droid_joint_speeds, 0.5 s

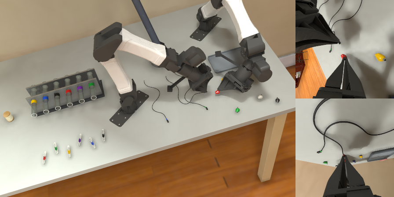R joints 43 -8 139 10 88 -3, 295 -75 34, 44 45 -78, -73 69 -1, 5. L joints 33 42 77 56 51 27, 347 -30 36, -28 -57 -77, 4 80 -60, 4. Camera 829 -808 1126, -50 40 -77, 76 62 -17

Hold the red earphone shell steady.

[-0.07, 0.22, -0.20, 0.06, -0.23, -0.21, 1.00, -0.04, -0.33, 0.59, -0.43, 0.04, 0.24, 1.00]
